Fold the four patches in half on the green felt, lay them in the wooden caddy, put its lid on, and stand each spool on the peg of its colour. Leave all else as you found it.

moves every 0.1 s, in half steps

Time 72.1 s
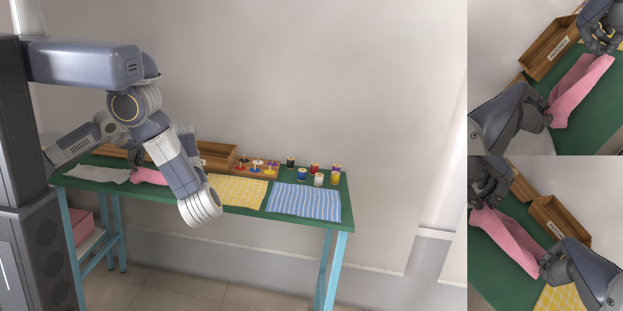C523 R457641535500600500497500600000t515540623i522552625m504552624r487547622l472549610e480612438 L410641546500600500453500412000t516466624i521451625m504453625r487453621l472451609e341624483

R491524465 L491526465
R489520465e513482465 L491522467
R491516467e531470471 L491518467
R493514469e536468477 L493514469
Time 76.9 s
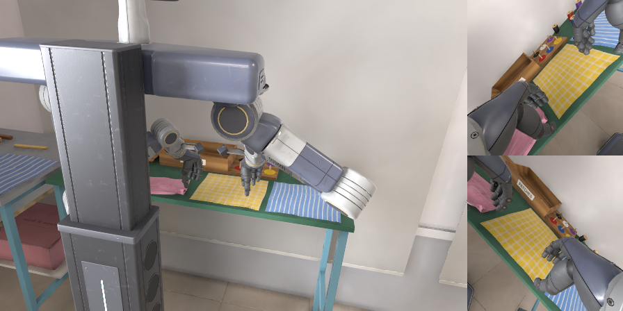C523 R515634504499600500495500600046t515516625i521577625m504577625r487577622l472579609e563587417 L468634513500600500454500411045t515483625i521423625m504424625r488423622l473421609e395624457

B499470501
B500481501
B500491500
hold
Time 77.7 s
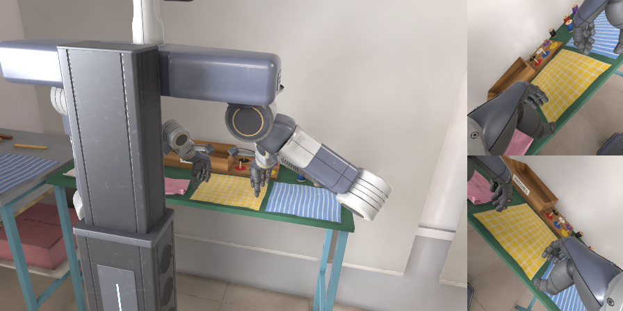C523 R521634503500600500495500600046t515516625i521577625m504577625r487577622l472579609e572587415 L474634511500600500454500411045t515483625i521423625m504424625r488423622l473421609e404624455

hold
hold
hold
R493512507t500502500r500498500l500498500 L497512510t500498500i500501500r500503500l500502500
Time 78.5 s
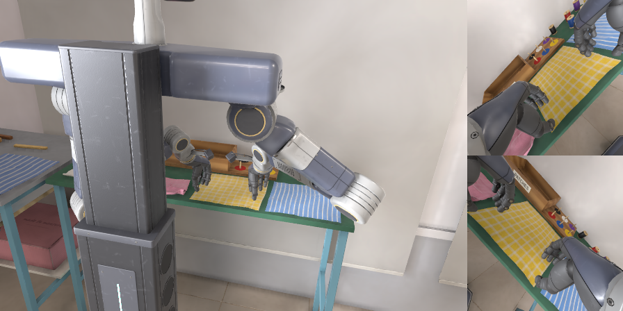C523 R520640506500600500496500600039t515521624i521574625m504575625r487575622l472577609e570591418 L474640516501600500454501411037t515477624i521426625m504425625r488425622l472423609e404624453

R493522511 L497522514502500500500m500501500
R497522508 L497522512i500499500
R496520506502500500500 L499522510502502498500i500499500
R498518504 L498520506
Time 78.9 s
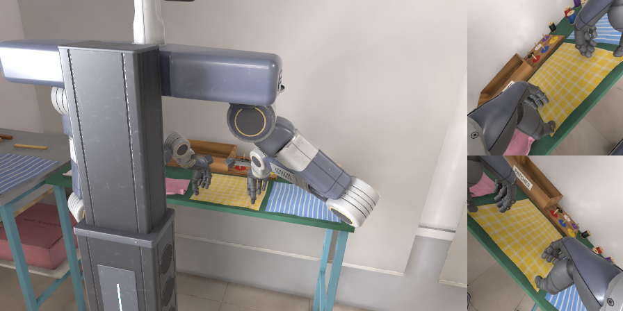C523 R519646509500600501496499600039t515520624i521574625m504574625r487575622l472577609e568594419 L474646520501600501453502412040t515481624i521426625m504426625r488425622l472423609e403624452

R500516502t500499500 L498518504
R498516500 L500516502
R498516500 L500516500
R500514500 L498514498
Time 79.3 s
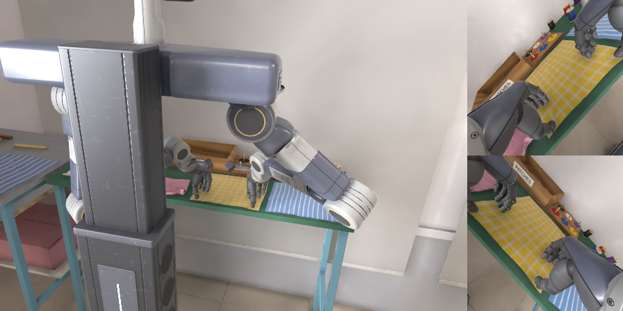C523 R519649509500600501496499600040t515519624i521574625m504574625r487575622l472577609e567595419 L474649520501600502453502412040t515481624i521426625m504426625r488425622l472423609e402624451

R500510498 L498510498
R498504498 L498506498
R498504498
hold
hold
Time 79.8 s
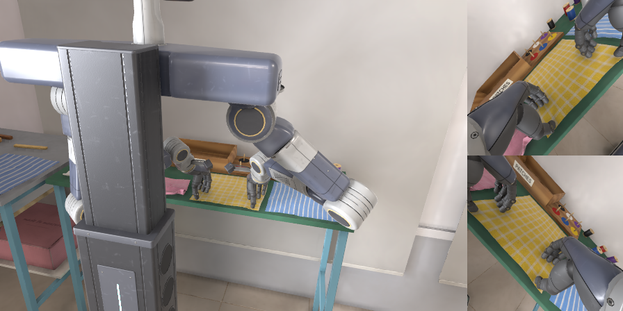C523 R519650509500600501496499600039t514520624i521574625m504574625r487575622l472577609e567596419 L474650520501600502453502412040t515481624i521426625m504426625r488425622l472423609e402624450

Rt501504500i500495500m500496500r500495500l500494500 Lt500496500i500505500m500504500r500505500l500504500
hold
Ri500495500m500496500r500495500l500494500 Li500505500m500504500r500505500l500505500
Ri500495500m500496500r500494500l500495500 Li500505500m500504500r500506500l500505500
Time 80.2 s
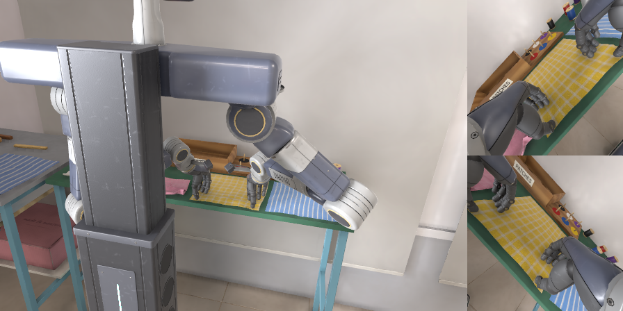C523 R519650509500600501496499600034t514521624i521569625m504570625r487569622l472570609e567596419 L474650520501600501453502412034t515480624i521431625m504430625r488431622l472428609e402624450

Rt501504500i500495500m500496500l500495500 Lt500496500i500505500m500504500r500506500l500505500
Rt501500500i500495500m500496500r500494500l500495500 Lt500501500i500505500m500504500r500506500l500505500
Ri500494499m500496500r500494500l500495500 Li500505500m500504500r500506500l500505500
Ri500494499m500496500r500494500l500495500 Li500505500m500504500r500506500l500505500
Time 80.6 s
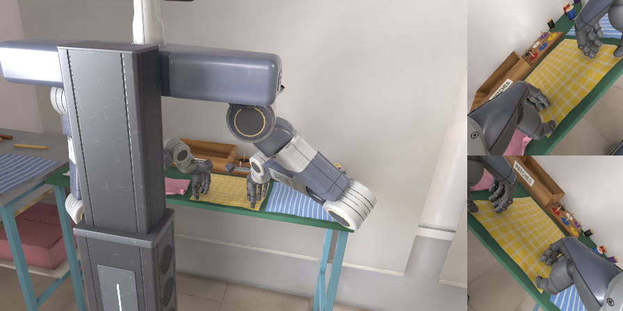C523 R519650509500600502496498600030t514520624i521564625m504564625r487562622l472564609e567596419 L474650520502600501453502412030t515481624i521437626m504435625r488439622l472434609e402624450

Ri500494500m500496500r500494500l500495500 Li500506500m500504500r500506500l500506500
Rm500496500r500494500l500495500 L498506498i500506499m500504500r500506500l500506500
Ri500496500m500496500r500494500l500495500 Li500507499m500504500r500506500l500506500
Ri500494499m500496500r500494500l501495500 Li500507499m500504500r500506500l500506500
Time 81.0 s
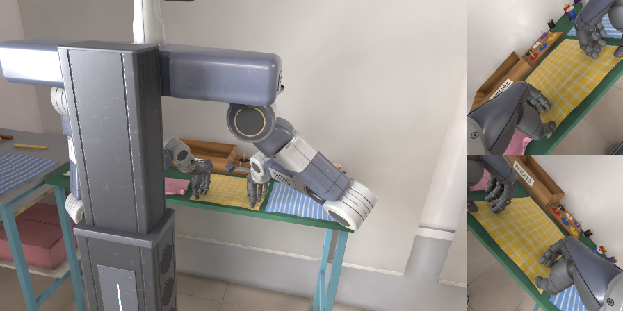C523 R519650509500600502496498600026t514520624i521560626m504560625r487555622l472558609e567596419 L474650520502600502453502412025t515481624i521442625m504440625r488445622l472441609e402624450

Rm500496500r500494500l501495500 Lm500505500r500506500l501506500
Ri500494500m500496500r500494500l500495500 Li500505500m500505500r500506499l501506500
Rm500495500l500495500 Lm500505500l500506500
Ri500495500m500495500l500495500 Li499505500m500505500
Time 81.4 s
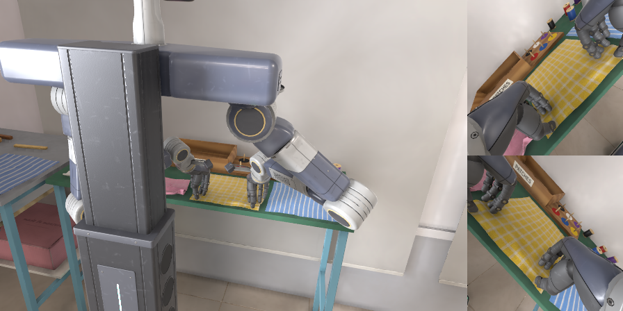C523 R519650510500600502496498600020t514520624i521555626m504555625r487548622l472552609e567596419 L474650520502600502453502412020t515481624i522447626m504446625r487452621l472449610e402624450

Ri500493499m500495500 Li499506499m500505500
Rm500495500 Lm500505500
Ri499498499m500495500 Li500504499m500505500
Rt501509500i499496499m500499500 Lt500488499i500503499m500501499
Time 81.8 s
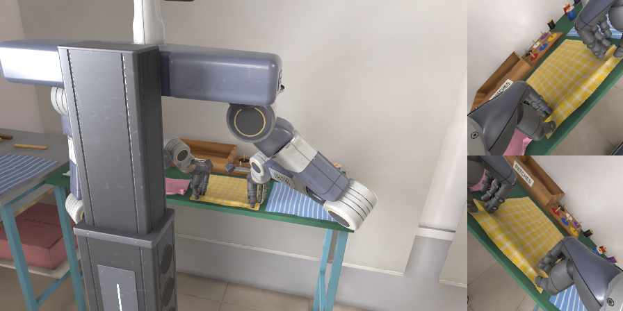C523 R519650510500600502496498600014t515520624i521549625m504549625r487547622l472549609e567596419 L474650521502600502453502412015t515481624i521453625m504451625r487453621l472451610e402624450

Rt501517498i499494498m500498499 Lt501480497i499506497m500502498
Rt502524495i499491496m500496497 Lt502475495i499509496m500504498
Rt502522495i499491496m500494498 Lt502479495
Lt501484496i499507497m501504499
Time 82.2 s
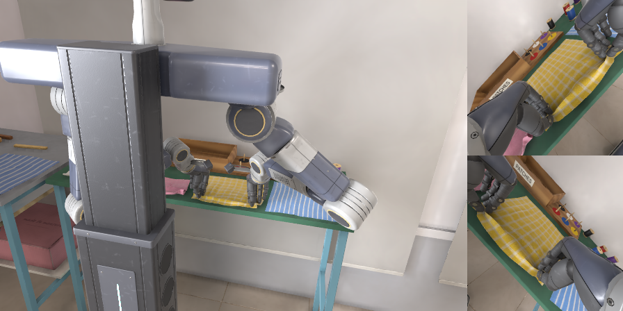C523 R519650509500600502496498600000t515532623i521545624m504546624r487547622l472549609e567596419 L474650520501600502453502412000t516469623i521456623m504455623r487453621l472451610e402624450

Rt502516495 L500504500t501483495m501503499
Rt502517495m501496498 Lm500503499
Ri499491496 Lt502483495
Rm501496498 Lt502482495
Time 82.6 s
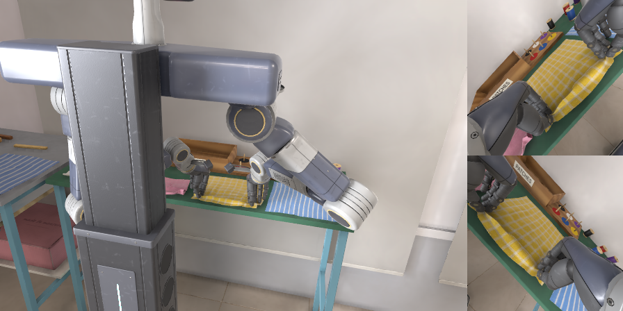C523 R519650509500600502496498600000t515533624i521546624m504546625r487547622l472549609e567596419 L474650520502600501453502412000t515469624i519455624m504457623r487453621l472451610e402624450

Rt501517494 L498504500502500500500
hold
hold
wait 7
R500494500 L498496502
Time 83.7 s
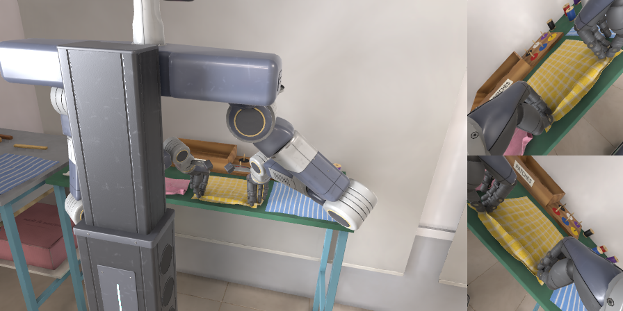C523 R519650509500600502496498600000t515533624i522545624m504546625r487547622l472549609e567596419 L474650520502600502453503412000t515469624i519455624m504457623r487453621l472451610e402624450

R502484500502500498500 L498484502
R500474502 L498472502502500500500
R500466500 L498466498
R500462498502500500500 L498464498
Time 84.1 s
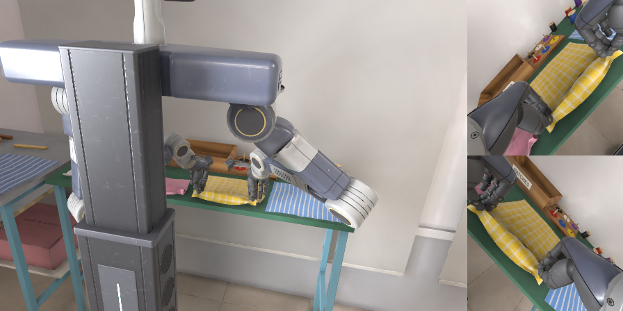C523 R519645510500600502496498600000t515536623i521544623m504546625r487547622l472549609e568595420 L474645521501600503453503412000t515468624i519455624m504457623r487453621l472451610e403624452

R498464500 L498466500
R498470500 L498470500
R500476500 L498476500
R500486498502500498500 L498486500
